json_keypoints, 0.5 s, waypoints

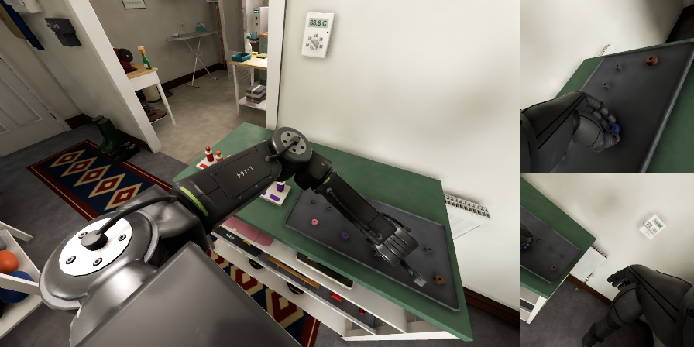R 376 -428 282, 0 0 -100, 100 0 0, 81, tips 13 -10 103, 18 89 104, 3 90 105, -11 90 102, -24 88 86. L 495 -116 19, 0 0 -100, -96 27 0, 13, tips 13 -26 104, 20 -52 105, 5 -51 105, -9 -34 53, -18 -32 49. Base. Head 38 46. Camera 117 47 560, 55 43 -72, 61 -79 0
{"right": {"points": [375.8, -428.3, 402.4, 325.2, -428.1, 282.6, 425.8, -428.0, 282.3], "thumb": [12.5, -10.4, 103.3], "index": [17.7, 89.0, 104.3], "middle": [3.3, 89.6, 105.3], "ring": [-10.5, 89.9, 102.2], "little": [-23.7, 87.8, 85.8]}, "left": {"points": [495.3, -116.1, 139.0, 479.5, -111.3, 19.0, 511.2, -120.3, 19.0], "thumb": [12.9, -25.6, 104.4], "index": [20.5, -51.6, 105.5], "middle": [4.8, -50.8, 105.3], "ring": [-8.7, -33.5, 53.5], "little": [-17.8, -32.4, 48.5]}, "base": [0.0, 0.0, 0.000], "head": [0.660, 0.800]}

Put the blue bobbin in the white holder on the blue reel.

{"right": {"points": [375.8, -428.2, 402.5, 325.2, -428.1, 282.6, 425.8, -428.0, 282.4]}, "left": {"points": [495.1, -114.8, 196.6, 485.2, -112.3, 76.6, 504.8, -116.7, 76.6], "thumb": [13.8, -36.9, 101.5], "index": [19.3, -44.7, 103.6], "middle": [5.4, -45.2, 102.7], "ring": [-8.6, -33.6, 49.9], "little": [-17.4, -33.1, 44.9]}, "base": [0.0, 0.1, 0.000], "head": [0.658, 0.800]}
